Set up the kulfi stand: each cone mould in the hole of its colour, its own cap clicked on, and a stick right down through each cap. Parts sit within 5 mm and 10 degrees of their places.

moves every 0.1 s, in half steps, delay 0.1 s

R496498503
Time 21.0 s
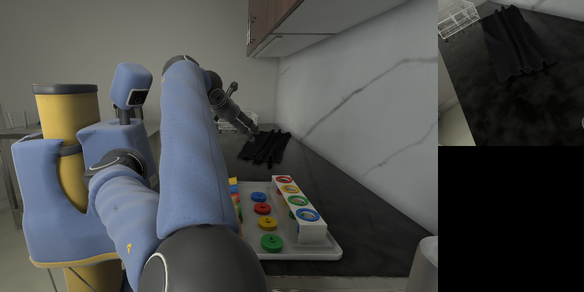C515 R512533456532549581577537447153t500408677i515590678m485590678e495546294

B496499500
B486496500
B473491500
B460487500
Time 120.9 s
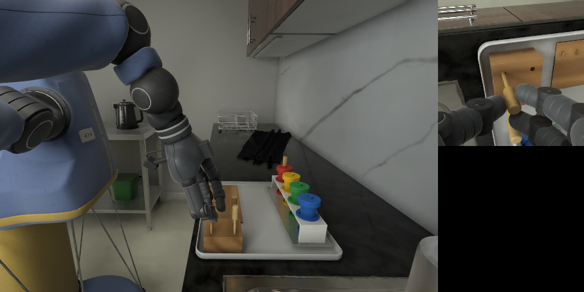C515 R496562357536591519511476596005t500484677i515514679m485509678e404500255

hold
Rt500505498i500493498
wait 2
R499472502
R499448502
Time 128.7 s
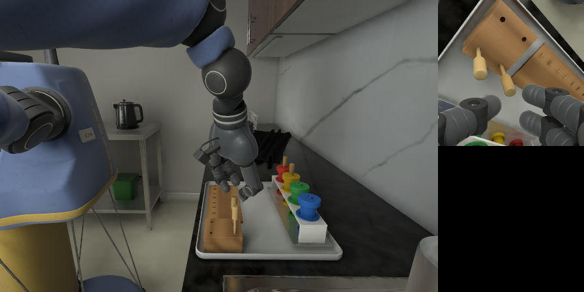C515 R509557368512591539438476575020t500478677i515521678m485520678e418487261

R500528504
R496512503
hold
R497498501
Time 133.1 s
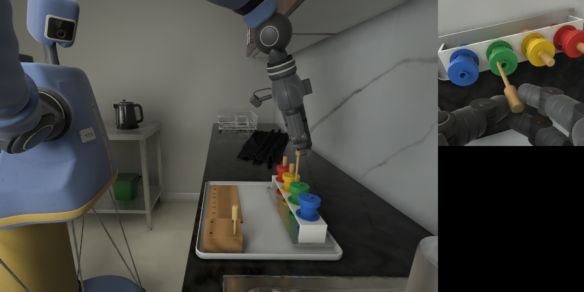C515 R550534386537592515521476595002t500488677i515516679m485508676e447455291

hold
R499498502
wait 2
Rt500504498i500492497
hold
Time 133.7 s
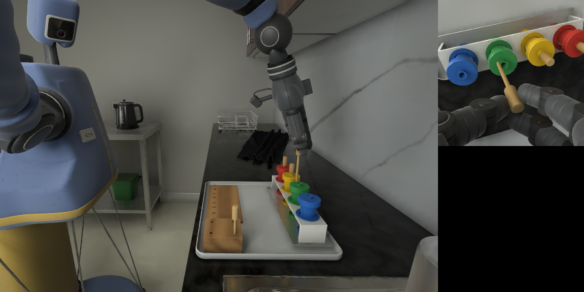C515 R550535386537592515521476595002t500488677i515516679m485508676e447455291

R498496504
R507498508503504499500
R515500510503508499500
R516504508504514500500
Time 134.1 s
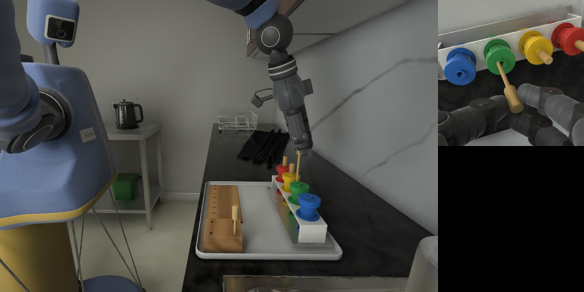C515 R551535386538591515523475594002t500488676i515516679m485508676e448455292

R510506503507518499500e504508497
R503508499507514499500
R498508499
R497512501
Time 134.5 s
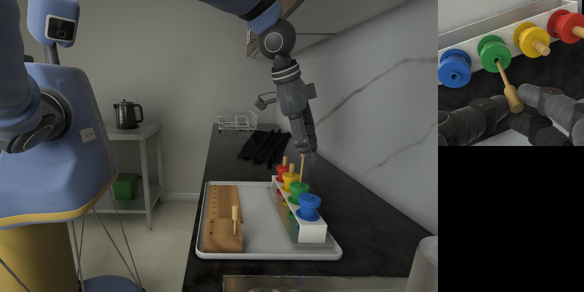C515 R553537387539591515532471590002t500488676i515516679m485508676e449456292

R499514502500500500500
R496528503
R496546503
R497558501e511528492
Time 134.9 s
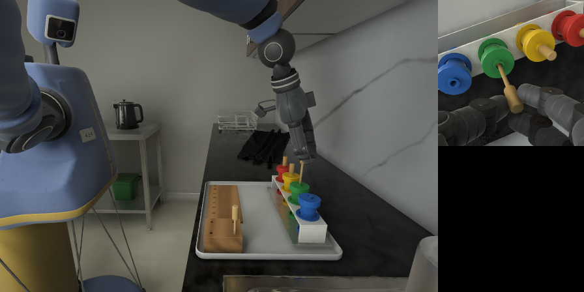C515 R553542387539591515532471590002t500488676i515516679m485508676e450458292

R499556502e510524494
R496544503
R496530503
R496514503
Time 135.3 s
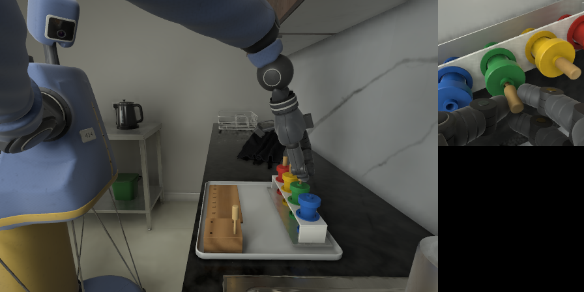C515 R554553387539591515532471590002t500488676i515516679m485508676e452463291

R497502501
R497498501
hold
Rt500503499i500494498
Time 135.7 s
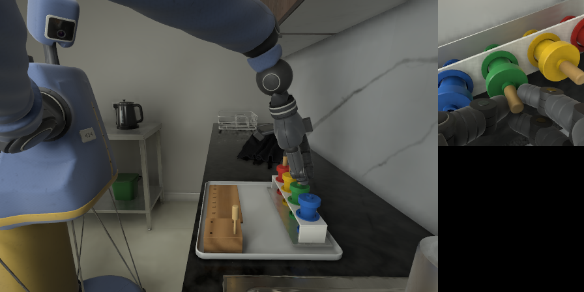C515 R553555387539591515532471590002t500488676i515516679m485508676e452464290

Rt500501500i500498499
R497500501t500499500i500501500m500501500
Rt500498500i500502500m500503500
Rt500496500i500503500m500504500
Rt500495500i500504500m500505500
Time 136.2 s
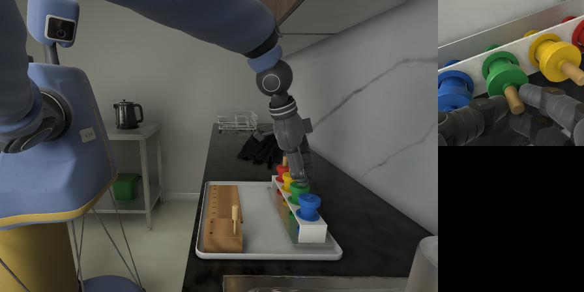C515 R553555386539591515532471590005t500486677i515517679m485509676e452464290

R498496504t500493500i500505500m500508501
Ri500502500m500508502
hold
Ri500499499m500504501
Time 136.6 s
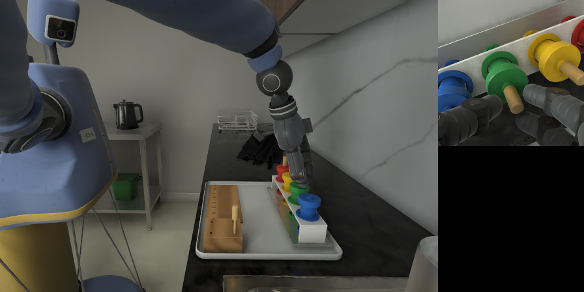C515 R553555387539591515532471590018t500479677i515522679m485518677e453464290

R494484499
R488462498
R467454485e467492480
R437464464498498499500e446504458
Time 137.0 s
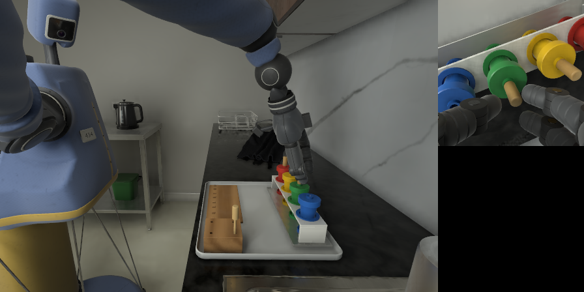C515 R552551386539591515532471590020t500478677i515521678m485520678e451463289

R416482449497496501500e433522439
R410498443497494501500e430538436
R410510443496494500500e430548436
R410514443496496500500e427554437
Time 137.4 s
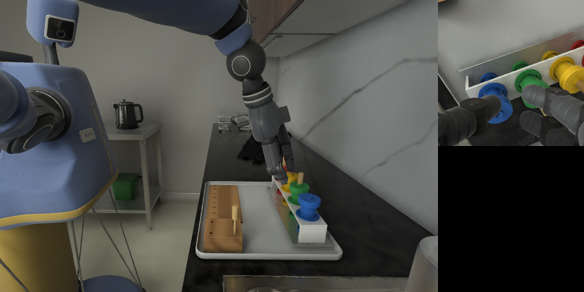C515 R535548375539591515529472592020t500478677i515521678m485520678e437466278

R407516444495496502500e426562436
R409516445496494503500e424568442
R416516449497496501500e426570447
R427514454497496501500
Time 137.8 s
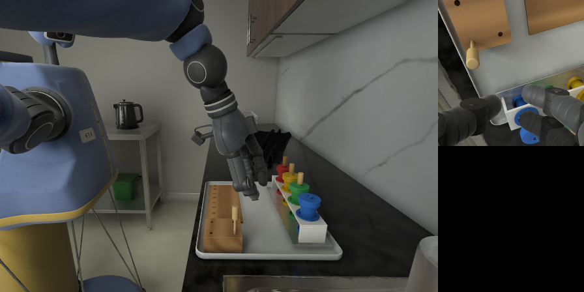C515 R516552363539591514525474593020t500478677i515521678m485520678e421479265

R449510468
R475504487
hold
hold
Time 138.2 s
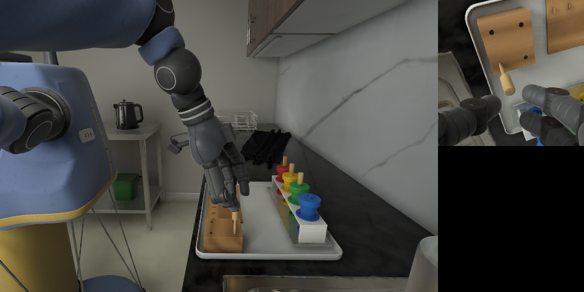C515 R507554357539591514524475594020t500478677i515521678m485520678e412489259

hold
hold
hold
R497496501
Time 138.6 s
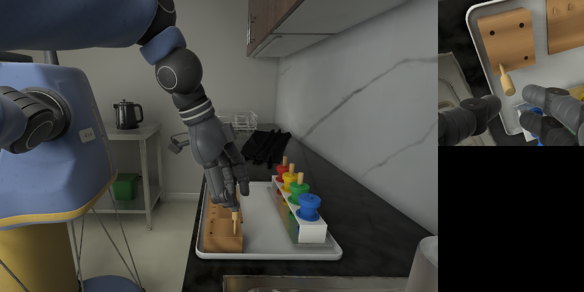C515 R507554357539591514524475594020t500478677i515521678m485520678e412488259

R497496501
R497496501
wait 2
R503516504
R507534504498500499500
R505538503
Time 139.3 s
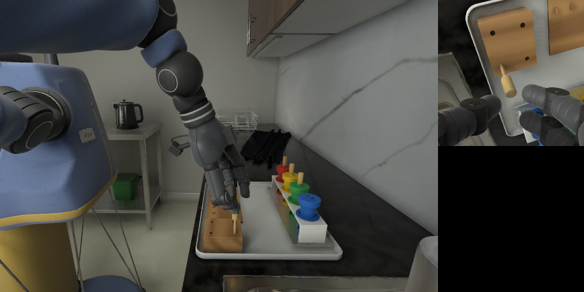C515 R508556357539591514524475594020t500478677i515521678m485520678e412489259

R501526503
R496512503500500500500
hold
hold
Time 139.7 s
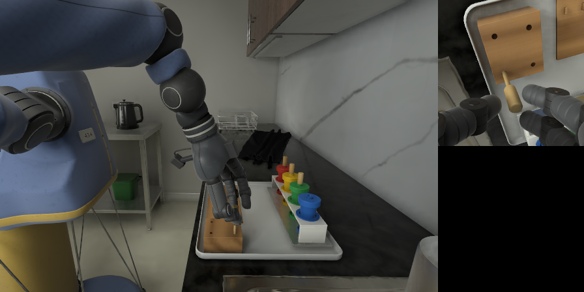C515 R508562357539591513524476594020t500478677i515521678m485520678e413491259

R499498502
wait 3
R498496504
hold
hold
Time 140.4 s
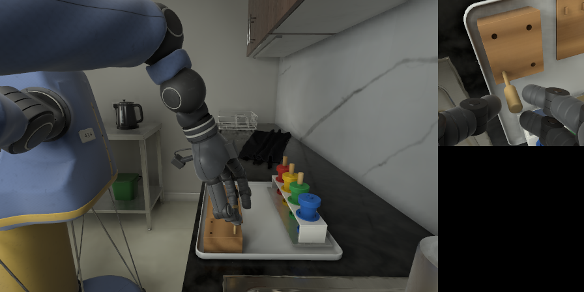C515 R509562357539591513524476594020t500478677i515521678m485520678e414491259

R499498502
hold
Rt500505500i500495500m500495500
hold
Rt500505500m500495500
Rt500505500i500495500m500495500
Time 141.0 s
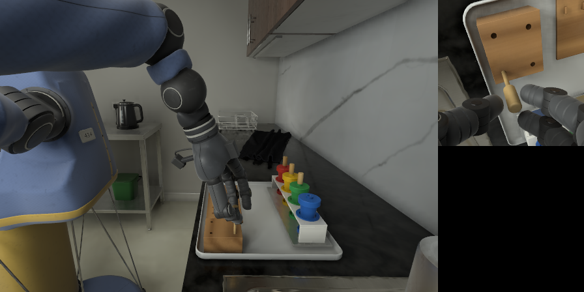C515 R509562357539591513524476594014t500482677i515518678m485517678e414491259

Rt500505500i500495500m500495500
Rt500505500i500499500m500495500
Rt500500499i500501500m500495500
Rt500499499m500495500
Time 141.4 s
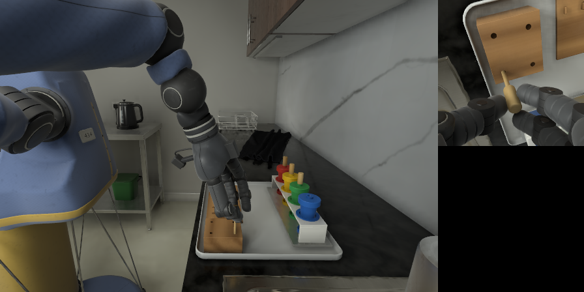C515 R509562357539591513524476594006t500486677i515515679m485512678e414491259

Rt500504498i500495498m500499499
Rt500507498i500493498m500498498
hold
hold
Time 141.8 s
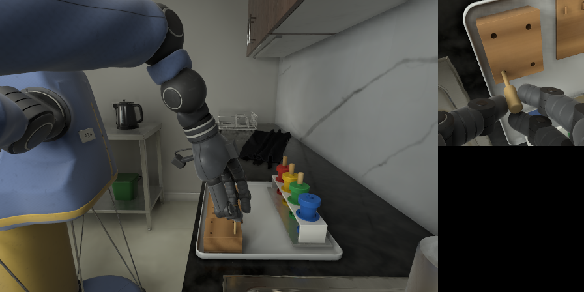C515 R509562357539591513524476594003t500487676i515516678m485508677e414491259

R497474501e490496497
R499448502i500493498e492482502
R508430506e501472507
R523428512500502500500e513464514
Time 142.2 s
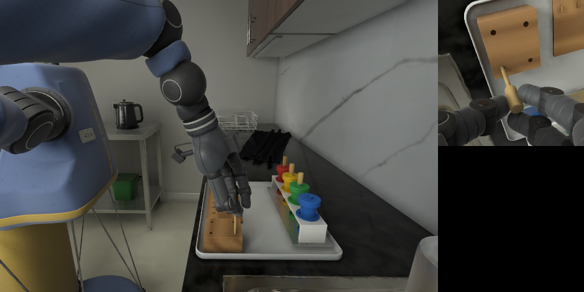C515 R509558357539591513524476594002t500488676i515516679m485507676e413488260

R551434518e531446528
R578442523500504500500
R590450527500504500500
R591456528498504499500e557446546
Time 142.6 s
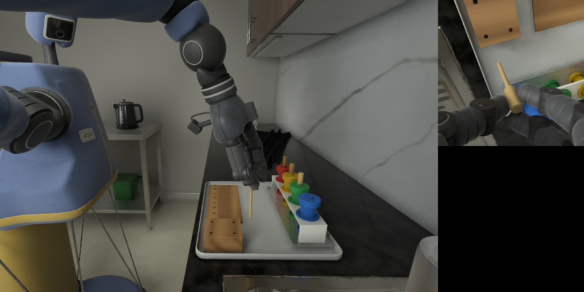C515 R519544360539591513526476593002t500488676i515516679m485507676e420476266

R593460529499504497500e557448551
R592466531499504497500e557456551
R583476526501504498500e552472543
R567486522e541484533
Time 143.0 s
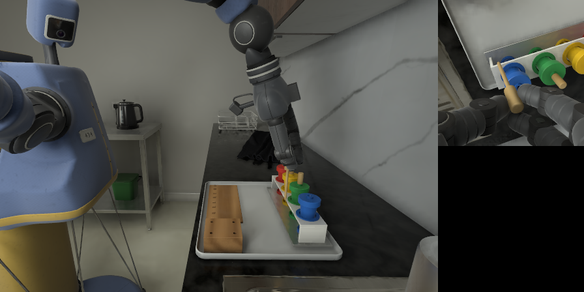C515 R540536366538592511529477593002t500488676i515516679m485507676e433463278

R539492512499502497500
hold
hold
hold
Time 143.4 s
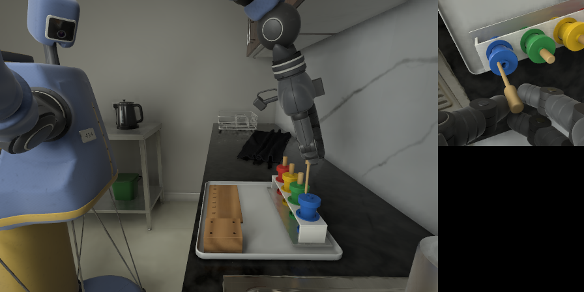C515 R550535368539592511530477592002t500488676i515516679m485507676e440460283

R496498503501500498500
hold
R504498505500502500500
R513498509502504501500
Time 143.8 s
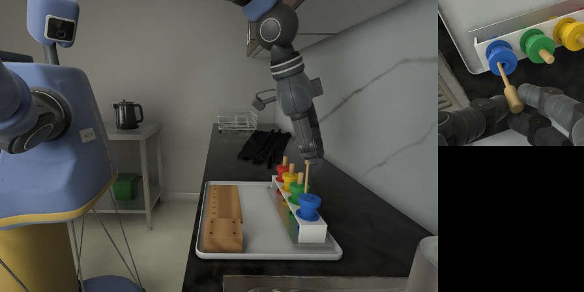C515 R549535368539591511530476592002t500488676i515516679m485507676e439460283

R518502509504508500500
R513506505506514501500
R506508501506514501500
R502508501
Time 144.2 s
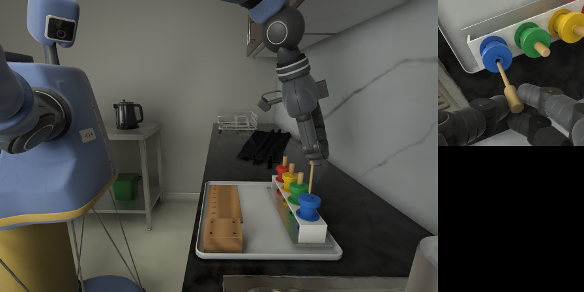C515 R553536369539591511536474590002t500488676i515516679m485507676e442461284

R499508502500504500500
R497510501500502500500
R496522503
R497538501e504518493
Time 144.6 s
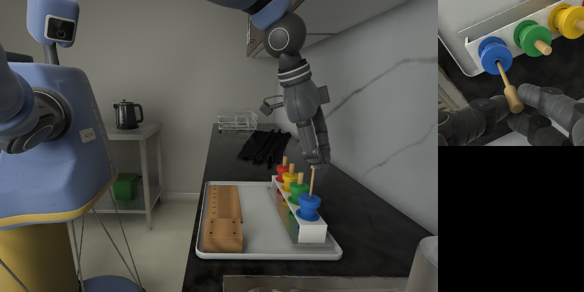C515 R553538369539591511540472588002t500488676i515516679m485507676e443462284

R497552501e505522491
R497558501e507528490
R496552503
R496538503
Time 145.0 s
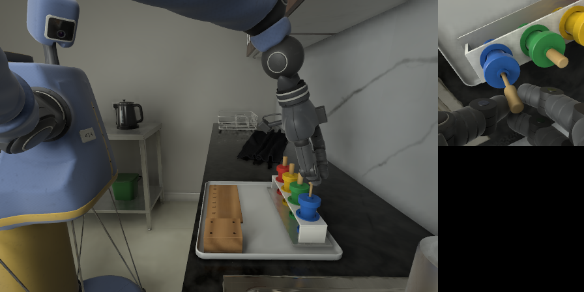C515 R553549369539591511540472588002t500488676i515516679m485507676e444466283

R496522503
hold
hold
hold
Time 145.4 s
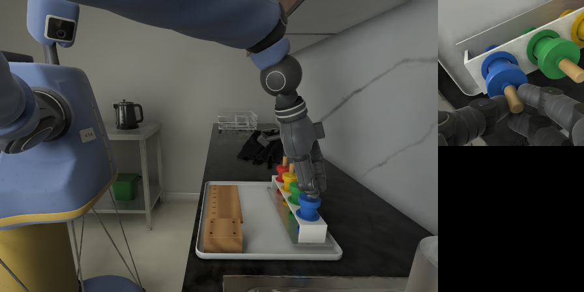C515 R553555369539591511540472587002t500488676i515516679m485507676e445468282

hold
R497500501t500502499i500496499
Rt500499500i500499500
Rt500498500i500502500m500502500
Rt500497500i500503500m500503500
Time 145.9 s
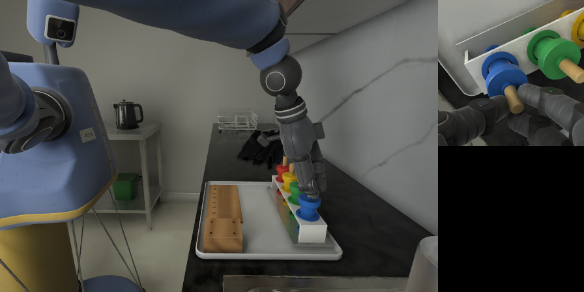C515 R553555369539591511540472587002t500487676i515516679m485507676e445469282

R499498502t500496500i500504500m500505500
Rt500493500i500506500m500509501
Ri500503499m500509501
Ri500501499m500508501
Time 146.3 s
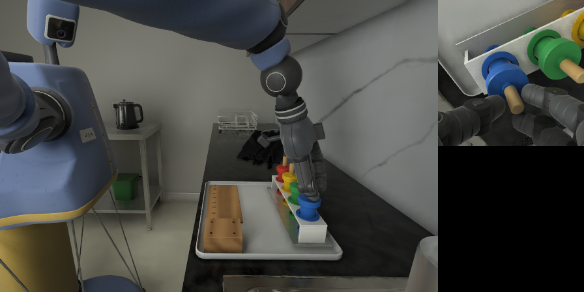C515 R553555369539591511540472587012t500482676i515520679m485512676e445469282

Rt500499500i500498499m500504501
R493480501t500491500i500507500m500510501
R487456500t500483500i500515500m500517501
R460444499t500481500i500519500m500520500e471488487
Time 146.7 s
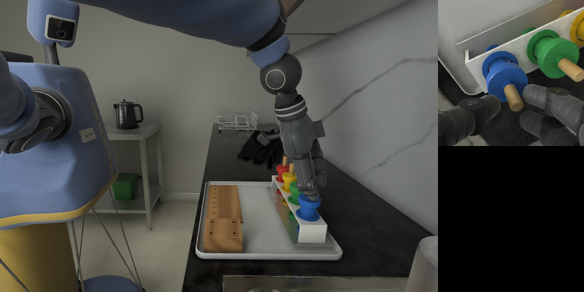C515 R553554369539591511540472587022t500477677i515522678m485520678e444468282

R427444502e454490476
R401456504e445502466
R391470505e445514462
R396484504t500499500e451518465
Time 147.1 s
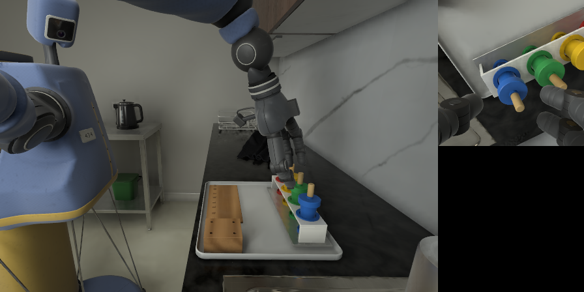C515 R540544369540591511539472587058t500459677i515540678m485539678e435466277

R410490504e459516471
R438492506
hold
R494498503
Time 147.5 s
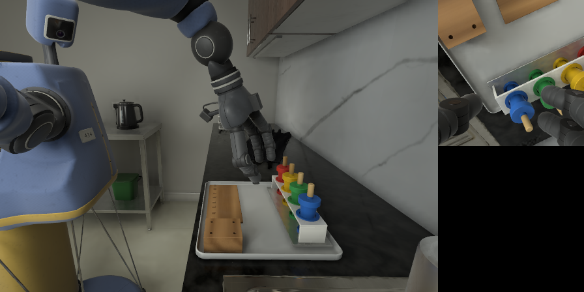C515 R521541370540591511539472587060t500458677i515541678m485540678e427469272

hold
hold
hold
hold
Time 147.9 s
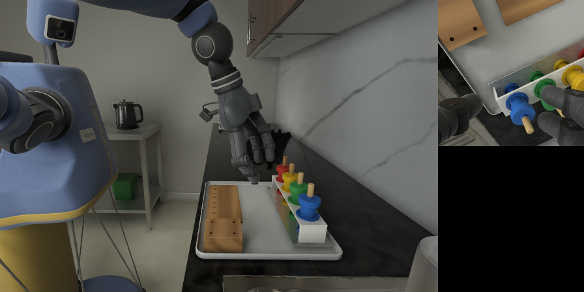C515 R521542370539591511540472587060t500458677i515541678m485540678e427469272

hold
hold
hold
hold
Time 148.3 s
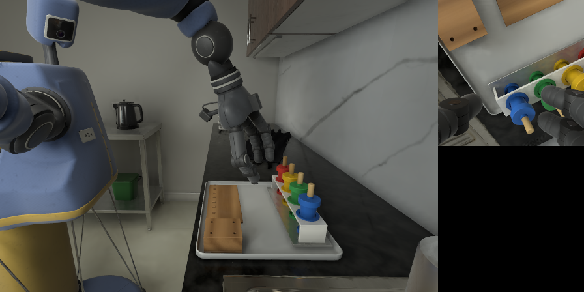C515 R521542370539591511540472587060t500458677i515541678m485540678e427468272

hold
hold
hold
hold
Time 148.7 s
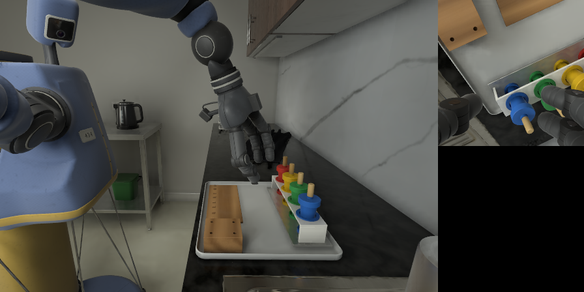C515 R521542370539591511540472587060t500458677i515541678m485540678e427468272

done
